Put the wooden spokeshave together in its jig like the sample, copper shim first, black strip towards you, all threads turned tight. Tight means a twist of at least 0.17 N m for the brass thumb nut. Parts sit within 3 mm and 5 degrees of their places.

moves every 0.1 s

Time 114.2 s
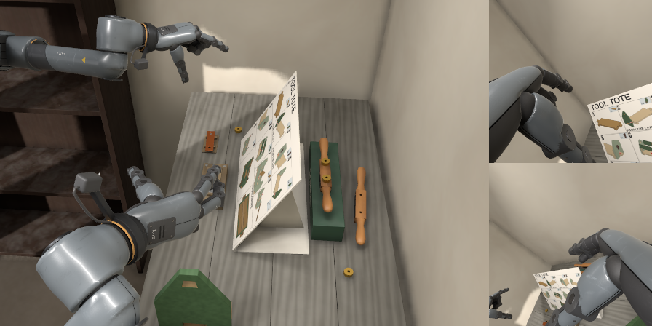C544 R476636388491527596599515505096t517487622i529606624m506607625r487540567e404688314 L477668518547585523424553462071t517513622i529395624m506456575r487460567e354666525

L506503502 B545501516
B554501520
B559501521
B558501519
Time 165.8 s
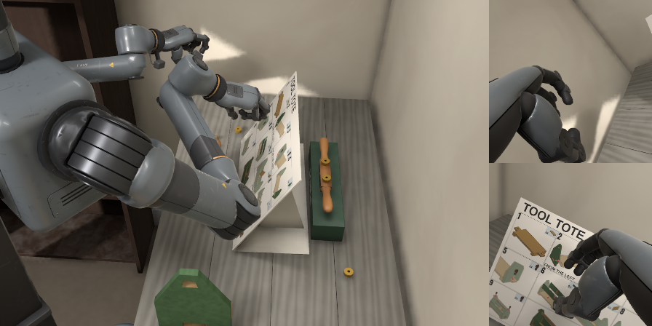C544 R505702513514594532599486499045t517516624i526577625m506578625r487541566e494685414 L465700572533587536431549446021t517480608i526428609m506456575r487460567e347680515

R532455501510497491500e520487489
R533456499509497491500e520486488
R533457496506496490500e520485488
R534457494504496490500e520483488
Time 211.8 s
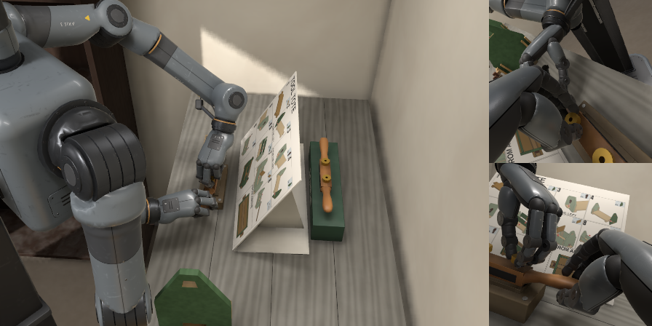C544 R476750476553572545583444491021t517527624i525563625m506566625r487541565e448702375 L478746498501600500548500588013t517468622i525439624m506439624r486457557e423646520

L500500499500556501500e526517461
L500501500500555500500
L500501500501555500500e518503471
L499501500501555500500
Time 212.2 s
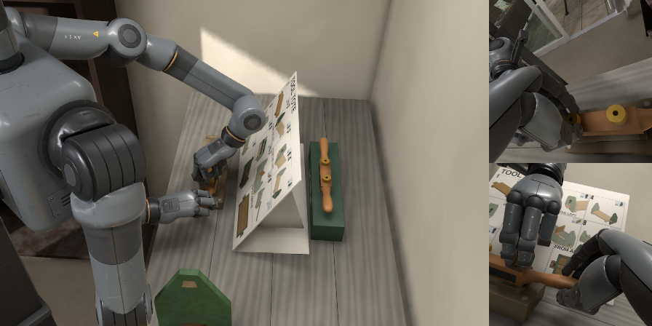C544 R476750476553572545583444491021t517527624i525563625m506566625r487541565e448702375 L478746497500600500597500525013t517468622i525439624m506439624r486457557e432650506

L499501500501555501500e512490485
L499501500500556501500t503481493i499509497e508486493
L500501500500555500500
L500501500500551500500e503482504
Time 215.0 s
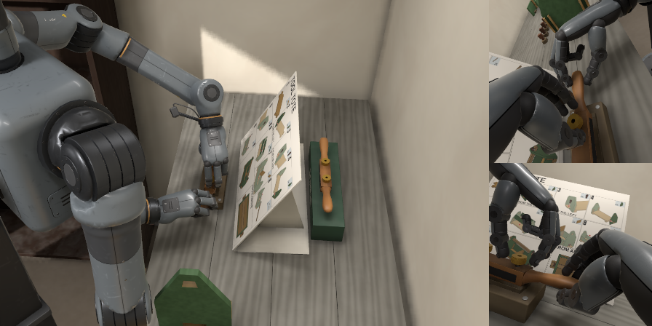C544 R476750476553572545583444492021t517528624i525563625m506566625r487541565e448702375 L478745498498600501466499594031t517477624i526429625m506429625r487460567e402655530

L500499498500444498500e465483520
L500499498500453499500
L501498498500462499500
L501499497500467499500
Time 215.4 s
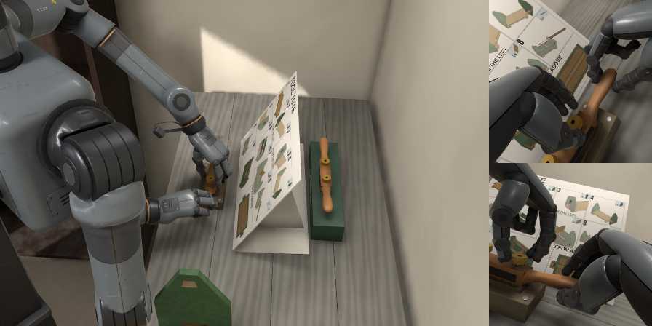C544 R476750476553572545582444492021t517528624i525563625m506566625r487541565e448702375 L479745497499600500415499553031t517477624i526429625m506429625r487460567e394646537

L501499497500469499500
L500499498499470500500e558441480
Re500501500 L500499502500470500500e555451471
L499500504501470501500
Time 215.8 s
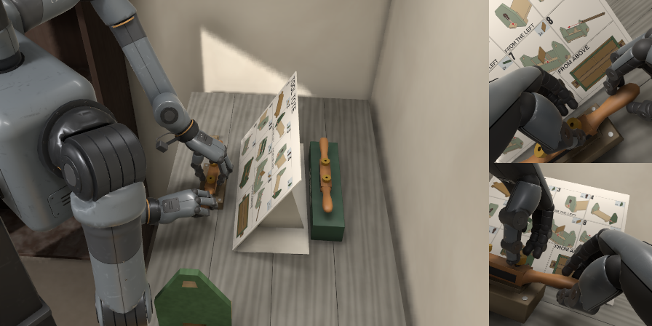C544 R476750476553572545583444491021t517528624i525563625m506566625r487541565e448702375 L479745496500600499401500511031t517477624i526429625m506429625r487460567e414624530

L499501504502468500500e533480473
L500501502501463500500e525492477
L499501501501458500500e514505487
L500501499501453500500e499525502
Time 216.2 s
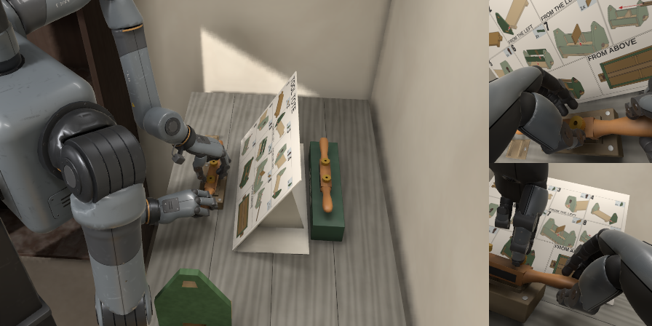C544 R476750476553572545583444492021t517528624i525563625m506566625r487541565e448703375 L480745498501600500410501456031t517477624i526429625m506429625r487460567e425620521

L499502497501447501500e485547514
L497502498500443502500e482562511
L496502500500443501500
L498501499501459501500
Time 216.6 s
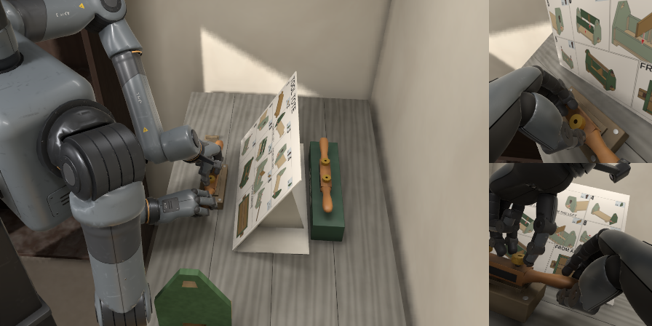C544 R476750476553572545582444492021t517528624i525563625m506566625r487541565e448702375 L479745498500600500470500405031t517477624i526429625m506429625r487460567e420640524

L501500497501481501500
L501500497500495500500
L500500499
Lt500498500i500502500m500501500
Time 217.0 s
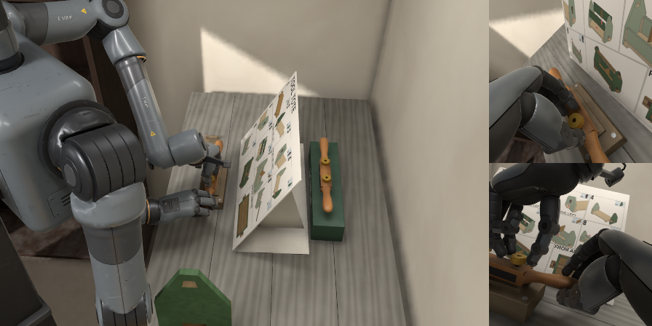C544 R476750476553572545583444492021t517528624i525563625m506566625r487541565e448702375 L479745497500600500479500402031t517477624i526429625m506429625r487460567e421644523

L501501500500502500500t500494500i499506500m500505500
L501502499500504500500i499506500
L501503499500505500500t500495500i499507500m500505500
L500502500500506500500t500495500m500505500
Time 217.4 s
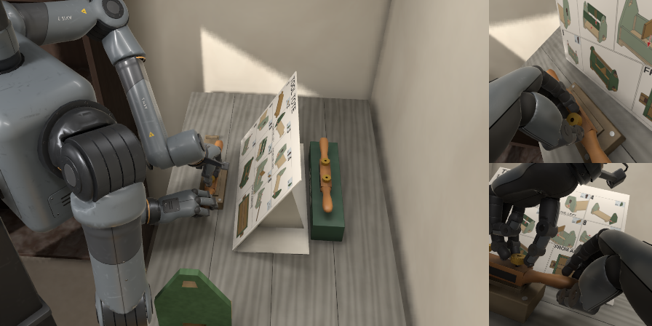C544 R476750476553572545583444492021t517528624i525563625m506566625r487541565e448702375 L479746497500600501473501404019t517471624i525437625m506435625r487460567e420644523

L500501500499508500500t500497499i500502499m500501499
L500501500499509500500t501486496i499507498m500505498r500500498
L500501500500514500500t502479492i499510496m500508496r500500497
L500500500500522500500
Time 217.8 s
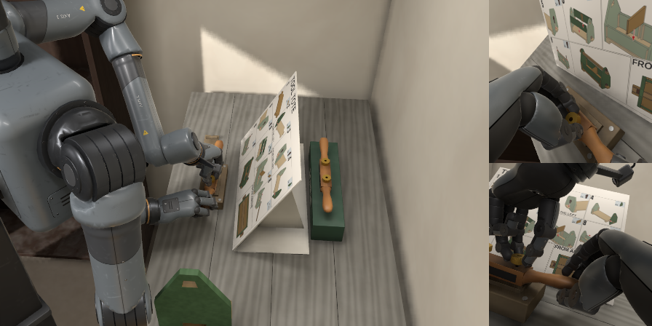C544 R476750476553572545583444492021t517528624i525563625m506566625r487541565e448702375 L479746497499600500456500410013t517468623i525438624m506437624r487460564e419642524

L500500500499535500500t502480492i499511496r500500497e484489515
L500500500499547500500t502480492m500509496r500500497
L499500500499553500500t502478492i499512496r500500497e471489521
L500500500499555499500i499513496m500510496r500500497
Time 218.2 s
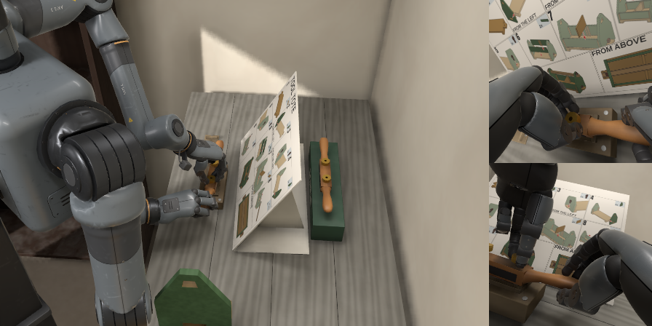C544 R476750476553572545582444492020t517528624i525563625m506566625r487541565e448702375 L479746497499600501409500458013t517467623i525438624m506438623r487460561e411637531

L500500499498555499500
L500499499498555500500i499512496m500509496r500499497
L500500499499555500500t502480493i499510496m500508497
L500500499499556499500t501481494i499509497m500507497
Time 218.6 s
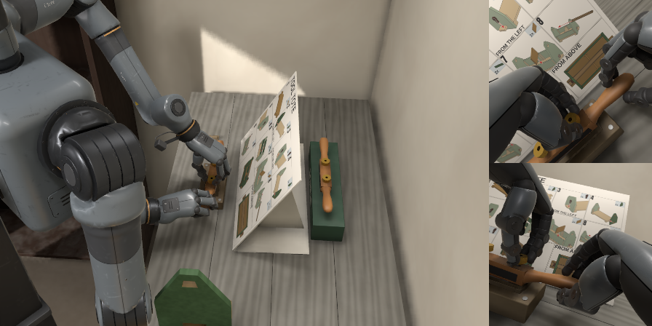C544 R476750476553572545583444492020t517528624i525563625m506567625r487541565e448702375 L479746497500600501407499537012t517468623i525440624m506438623r487459558e402636536

L499500500499556500500t501482494i499508497r500499499e491525499
L499501500499556500500
L499501500499555500500t502482494i500507498r500499499
L500500500499555500500
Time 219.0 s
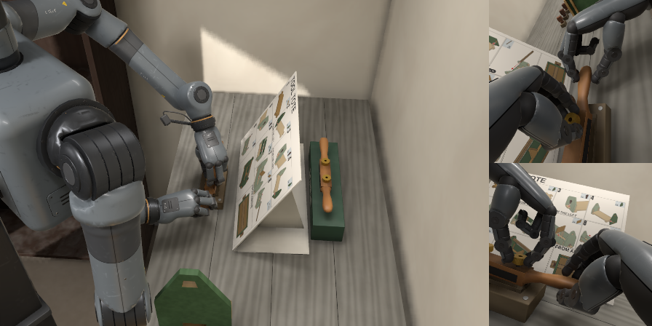C544 R476750476553572545583444492021t517528624i525563625m506566625r487541565e448702375 L478747498500600501463500593013t517468623i525439624m506438623r486458557e403645534

L501500499499556501500
L501500499500555501500
L500500499500555500500
L500500499500555500500
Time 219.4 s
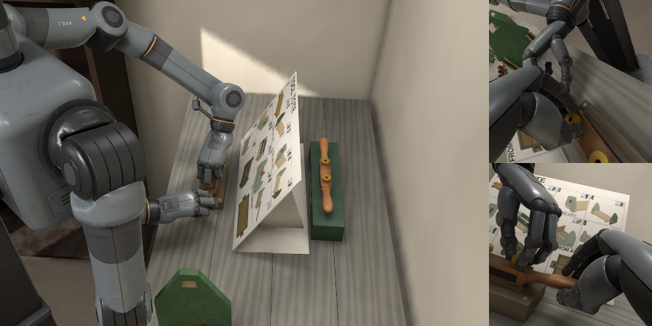C544 R476750476553572545583444492021t517528624i525563625m506566625r487541565e448702375 L478747498501600500541500591013t517468623i525439624m506438623r486458556e419649522

L500500499500556501500
L500500499500556501500
L500500499500555501500
L500500499500555500500
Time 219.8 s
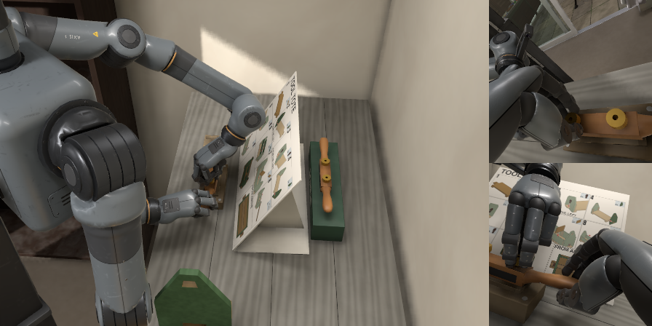C544 R476750476553572545583444491021t517528624i525563625m506566625r487541565e448702375 L478746498500600500595500532013t517468623i525439624m506438623r486458556e432651506

L500501499500556500500e514491483
L500501499501555500500
L500500500501538501500
L499500500500517501500t501482494i499509497
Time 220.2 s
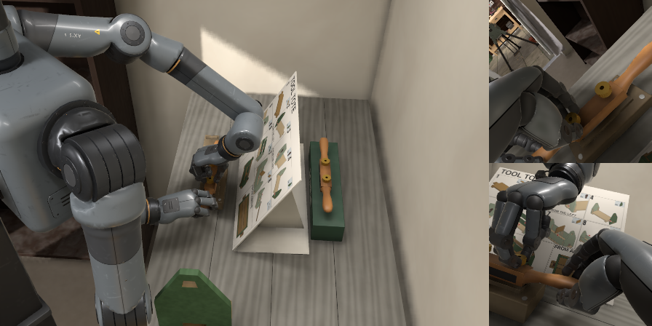C544 R476750476553572545583444491021t517528624i525563625m506566625r487541565e448702375 L479746497500600500595500469013t517468623i525439624m506438623r486458556e437645501

hold
hold
Lt501488496i500506498m500505498
L500500500501499500500t500497500i500501500m500501500
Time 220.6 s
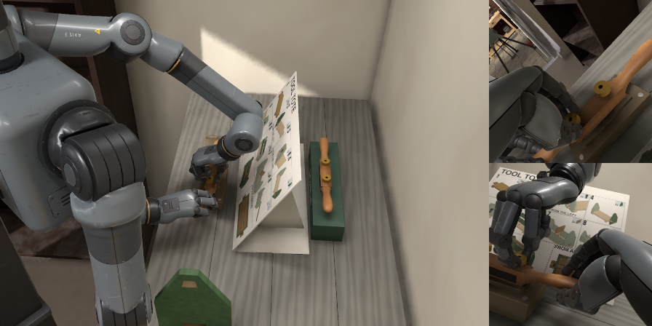C544 R476750476553572545583444492021t517528624i525563625m506566625r487541565e448702375 L479746497500600500595500468013t517468623i525439624m506438623r486458556e437645501

L500499500501497500500t500501500i500499500m500499500
L499498500500494500500t500501500i500498500m500498500
L499497500499489500500t500501500i500498500m500498500
L500497500500483500500t500501500i500497500m500498500
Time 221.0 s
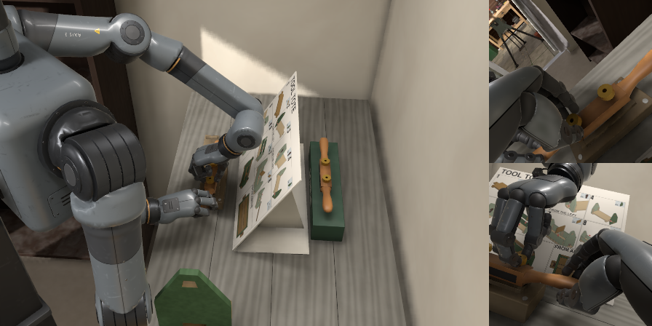C544 R476750476553572545583444492021t517528624i525563625m506566625r487541565e448702375 L479746497500600500598500480019t516471624i525437625m506435624r486458556e436646502

L500498500500472500500t500505500i501493500m500494500r500501502
L499500499500462500500t501507500m500495501r500501505
L499500500500452499500r500501505
L499500500500445500500t500502500i500498500r500501506
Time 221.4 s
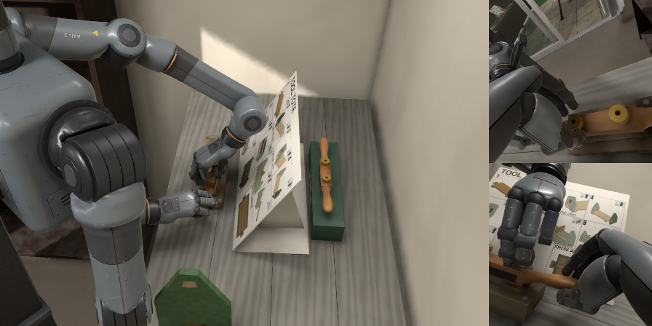C544 R476750476553572545583444492021t517528624i525563625m506566625r487541565e448702375 L478745497500600501592500539031t517478624i526430625m506430624r487459561e432651505

L499500500500442500500m500499500r500501505
L499500499500442500500r500501504
L500499499500441499500
L500500499500441499500r500500501
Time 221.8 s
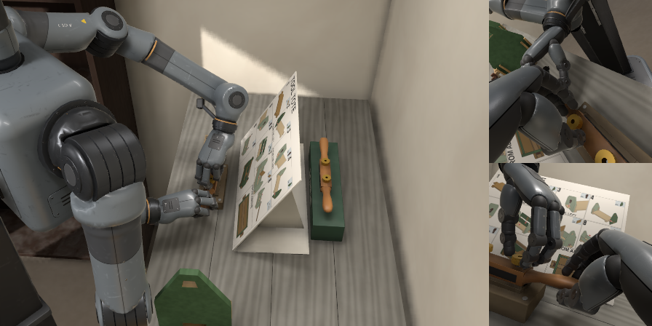C544 R476750476553572545583444492020t517528624i525563625m506566625r487541565e448702375 L478746497499600501529499596031t517477624i526429625m506430624r487460566e419652520

L500499499500442499500r500500501
L500499499500442499500
L501499499500441499500
L501499498500441499500
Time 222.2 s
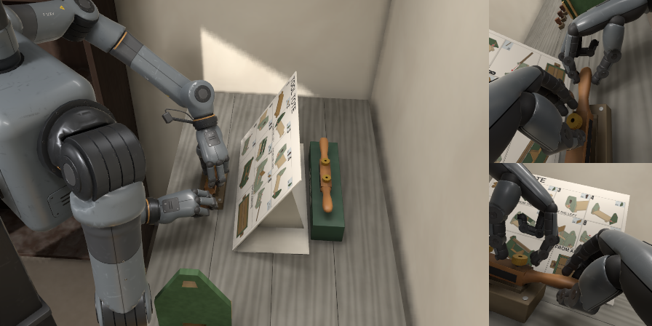C544 R476750476553572545583444492020t517528624i525563625m506566625r487541565e448702375 L478746498498600501446498584031t517477624i526429625m506429624r487460567e400649533

L501499498500445499500
L501499497500448499500
L502499496500449499500
Re501500500 L502498497500449499500e558444475
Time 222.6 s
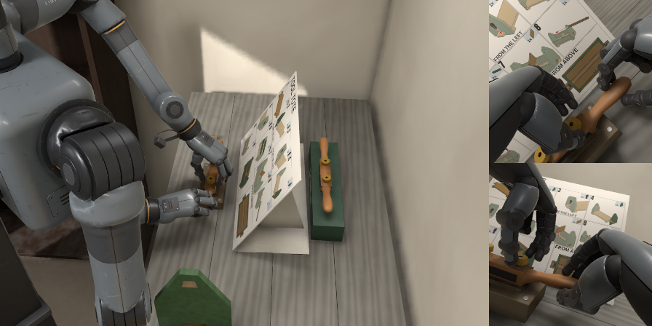C544 R476750476553572545582444491020t517528624i525563625m506566625r487541565e448702375 L479745496500600499403500523031t517477624i526429625m506429624r487460567e405633535

L501499503501448500500
L499501505502446500500e535486475
L498501503503444500500e512517491
L497501500502443501500e490546505
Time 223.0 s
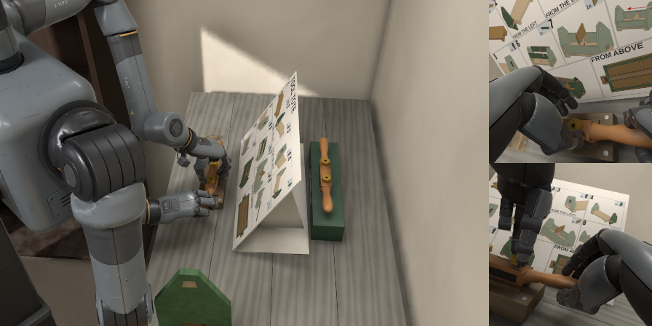C544 R476750476553572545583444491020t517528624i525563625m506566625r487541565e448702375 L480745497501600499416501445031t517477624i526429625m506429624r487460567e419626526

L496502501501443502500e490555501
L497501501501442502500e502546489
L499501498501451501500
L501500496501473501500
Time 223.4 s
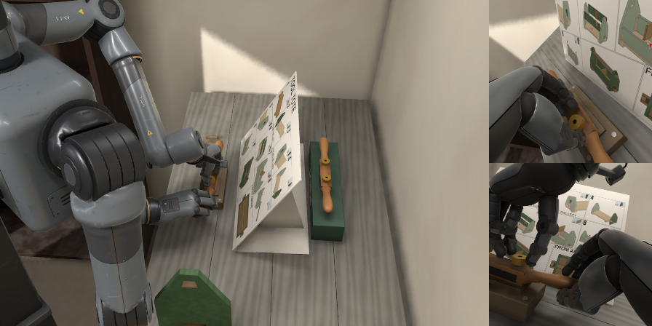C544 R476750476553572545583444492021t517528624i525563625m506566625r487541565e448702375 L479745497500600500477500403031t517477624i526429625m506429624r487460567e418645524

hold
hold
L499500500
L500500500500501500500t500495500i500504500m500504500
